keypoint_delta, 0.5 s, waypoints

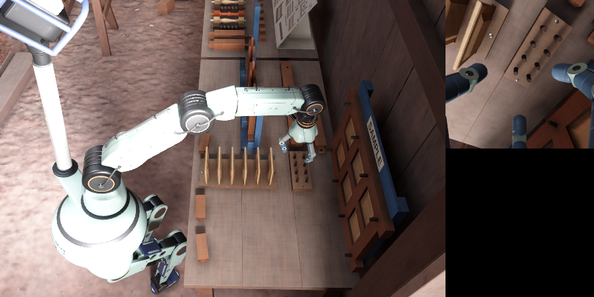R 268 1113 807, 1 100 0, 100 -1 0, 80, tips 0 -48 147, 41 24 146, -42 24 146. Base. Camera 1289, 0 81 59, 100 0 0

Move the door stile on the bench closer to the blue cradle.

R500500500495500501504500501t500500500i500500500m500500500 B517517500
